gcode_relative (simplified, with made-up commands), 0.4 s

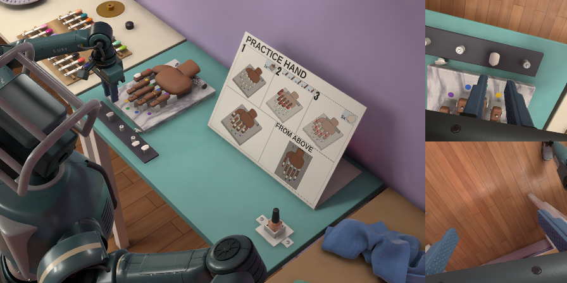R 57 -589 950, 0 0 -100, 0 100 0, 110. L 287 453 867, -1 1 -100, -26 97 1, 25. Base. Camera 32 -912 2045, 27 65 -72, 91 -41 -3

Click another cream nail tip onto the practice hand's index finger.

T2 G91 G1 X-13.4 Y-9.1 Z0.0
